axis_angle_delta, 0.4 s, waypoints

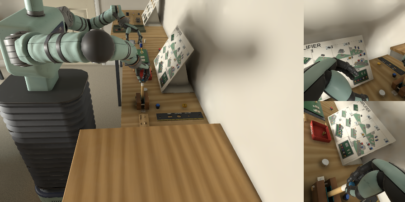R 465 -46 151, 0 0 -100, 82 57 0, 4, tips 13 31 104, 20 47 105, 5 48 105. L 425 226 243, 0 -64 -77, -100 0 0, 44, tips 12 -11 105, 20 -68 106, 5 -68 106. Base. Camera 429 -927 673, 8 80 -59, 100 -7 3

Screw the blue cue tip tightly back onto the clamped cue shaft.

right position: 0.1 0.1 0.0; gripper: 0.0; thumb: 0.0 1.3 -0.4; index: -0.1 -0.6 -0.2; middle: 0.0 -0.7 -0.3
left position: 0.0 0.0 0.0; thumb: 0.0 0.0 0.0; index: 0.0 0.1 0.0; middle: 0.0 0.1 0.0
base: 0.0 0.0 0.0
